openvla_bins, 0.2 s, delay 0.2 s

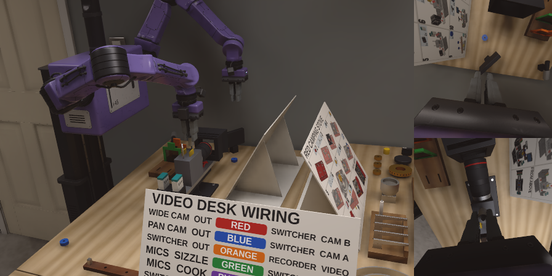R -56 -5 1459, 8 93 37, 92 7 -38, 18. L 118 -163 1727, 8 92 37, -92 -8 39, 13. Base. Camera 755, -8 -92 -37

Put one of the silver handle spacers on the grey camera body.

128 130 129 128 128 128 0 128 128 128 128 128 128 34 128 128 128
